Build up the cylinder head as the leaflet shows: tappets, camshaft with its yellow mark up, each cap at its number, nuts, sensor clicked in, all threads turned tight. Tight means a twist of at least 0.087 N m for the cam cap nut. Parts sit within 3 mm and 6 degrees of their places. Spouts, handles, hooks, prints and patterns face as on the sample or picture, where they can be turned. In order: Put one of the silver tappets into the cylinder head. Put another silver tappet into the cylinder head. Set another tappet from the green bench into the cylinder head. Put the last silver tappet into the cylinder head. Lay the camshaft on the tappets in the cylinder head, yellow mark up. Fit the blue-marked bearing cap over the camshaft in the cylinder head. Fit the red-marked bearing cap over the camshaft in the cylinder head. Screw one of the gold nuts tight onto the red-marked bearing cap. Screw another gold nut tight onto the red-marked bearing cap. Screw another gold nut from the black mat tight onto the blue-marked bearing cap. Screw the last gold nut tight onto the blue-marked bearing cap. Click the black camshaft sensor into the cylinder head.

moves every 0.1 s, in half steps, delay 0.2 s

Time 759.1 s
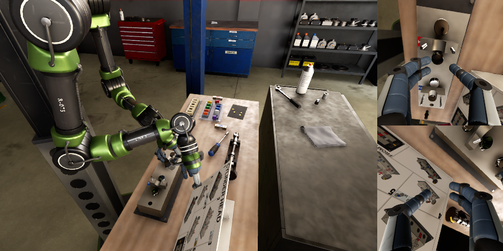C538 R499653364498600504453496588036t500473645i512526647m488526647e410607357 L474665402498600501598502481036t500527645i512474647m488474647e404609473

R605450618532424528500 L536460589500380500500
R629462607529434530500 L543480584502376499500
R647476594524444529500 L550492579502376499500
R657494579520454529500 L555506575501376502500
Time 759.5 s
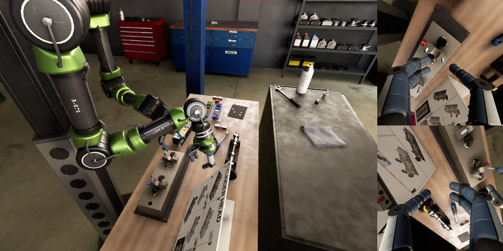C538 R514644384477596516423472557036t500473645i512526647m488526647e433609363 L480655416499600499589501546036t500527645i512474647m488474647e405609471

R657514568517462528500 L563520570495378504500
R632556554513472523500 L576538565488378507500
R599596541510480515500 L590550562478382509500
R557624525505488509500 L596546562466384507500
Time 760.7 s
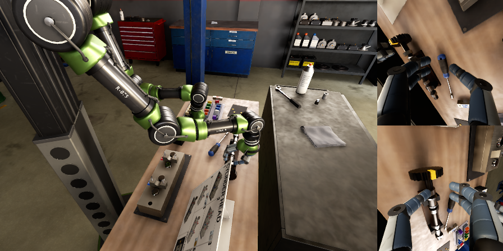C538 R545671400453587517418450529036t500473645i512526647m488526647e475597374 L518665438534589471433545560036t500527645i512474647m488474647e427607465

L520498490500378506500
L537498484501378519500
L550498481500380528500
L551496483495384536500
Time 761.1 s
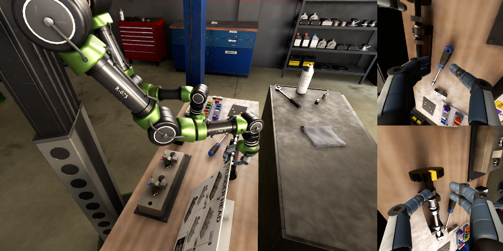C538 R545672400453587517418450530036t500473645i512526647m488526647e474598374 L521665437545589493412545513036t500527645i512474647m488474647e431606463

L544496487486386542500
L549496488477390545500
L559496486468392544500
L575494482468390534500
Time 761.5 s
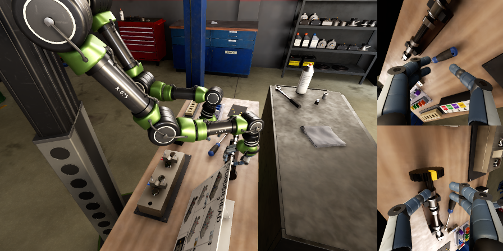C538 R545672400453587517418450530036t500473645i512526647m488526647e474598374 L529665435524596512415527454036t500527645i512474647m488474647e449598459

L582494479472384521500
L570494482483380511500
L549496488491378504500
L525498493496378500500
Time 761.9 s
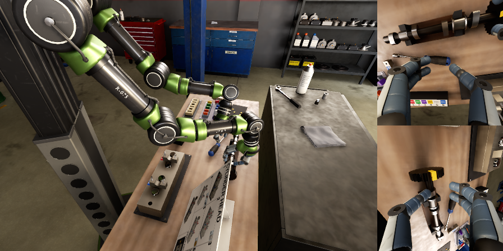C538 R545672400453587517418450530036t500473645i512526647m488526647e474598374 L541665432501600503456503410036t500527645i512474647m488474647e465588460

L507498497497378497500
L500498500499378496500
L501500502496378495500
L515504507484380487500
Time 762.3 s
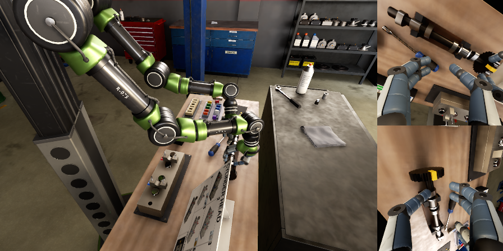C538 R545672400453587517418450530036t500473645i512526647m488526647e474598374 L546665431499600501521501402036t500527645i512474647m488474647e456594462

L532512511474386476500
L545516517467400463500
L548520520468416456500
L539526517477438462500
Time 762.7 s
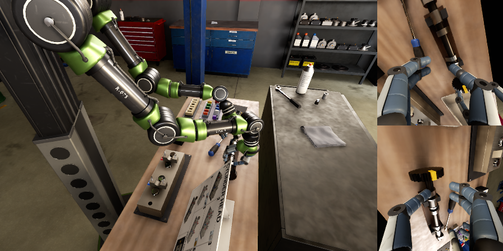C538 R545672400453587517418450530036t500473645i512526647m488526647e474598374 L549666432507600494576491435036t500527645i512474647m488474647e446600463

L527528513485460472500
L514524508493478481500
hold
hold
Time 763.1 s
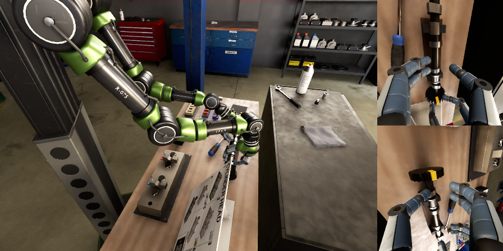C538 R545671400453587517418450530036t500473645i512526647m488526647e474598374 L556670434529595488589469465036t500527645i512474647m488474647e441602463

hold
hold
hold
hold
